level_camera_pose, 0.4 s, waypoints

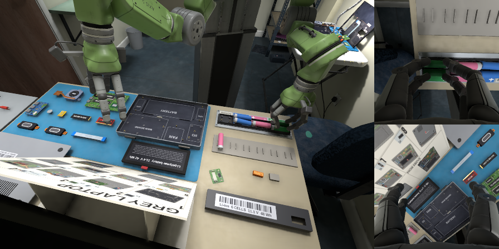R -209 309 339, -17 96 -22, -55 9 83, 126, tips 18 -74 147, 18 74 147, -18 74 147, -18 -74 147. L 348 471 406, -2 100 -9, -98 0 21, 23, tips 18 20 147, 18 -20 146, -18 -20 146, -18 20 146. Base. Camera 1337, 0 76 64, 100 -1 0
R448577335483596478445509583126t500500500i500500500m500500500r500500500 L587618352498600491402500521023t500500500i500500500m500500500r500500500 B500500500

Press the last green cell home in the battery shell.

R448577335483596479445509583126 L587620351498600491402500521024m500501500r500500502
